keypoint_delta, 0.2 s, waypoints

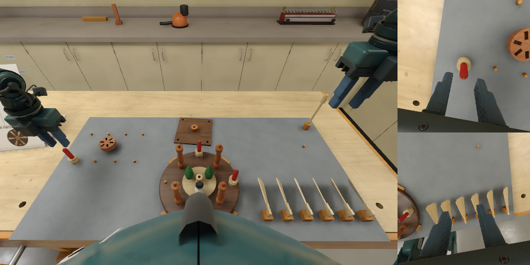R 333 233 312, 0 100 0, 100 0 -1, 36. L -439 407 337, 0 100 0, 100 0 -1, 32. Base. Head 0 47. Camera 523, 0 73 68, 100 0 0

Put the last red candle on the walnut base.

R500500500 L500508499500500500500500500
